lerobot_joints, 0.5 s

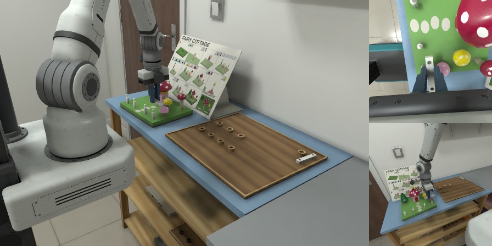R joints -35 33 118 -1 29 -56, 439 268 898, 1 0 -100, 100 4 1, 13. Torso joints 537. Base. Camera -125 -709 1342, 53 73 -44, 81 -58 1
{"j1.pos": -35.5, "j2.pos": 32.6, "j3.pos": 117.9, "j4.pos": -1.0, "j5.pos": 29.0, "j6.pos": -56.2, "grip.pos": 12, "t1.pos": 537.1, "forward.pos": 0.0, "left.pos": 0.0, "turn_left.pos": 0.0}

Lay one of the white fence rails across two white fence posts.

{"j1.pos": -39.1, "j2.pos": 33.6, "j3.pos": 118.3, "j4.pos": -0.2, "j5.pos": 28.0, "j6.pos": -52.7, "grip.pos": 0, "t1.pos": 537.1, "forward.pos": 0.2, "left.pos": 0.0, "turn_left.pos": 0.0}
